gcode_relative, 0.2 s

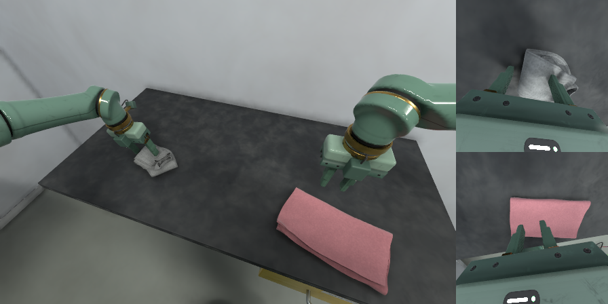R 386 -243 985, 0 -1 -100, -30 -95 1, 32. L 587 287 867, 6 -20 -98, -28 -95 17, 72. Base. Head 0 49. Camera 147 0 1365, 66 0 -75, 0 -100 0

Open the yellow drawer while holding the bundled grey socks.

T2 G91 G1 X-0.3 Y-0.1 Z-4.1
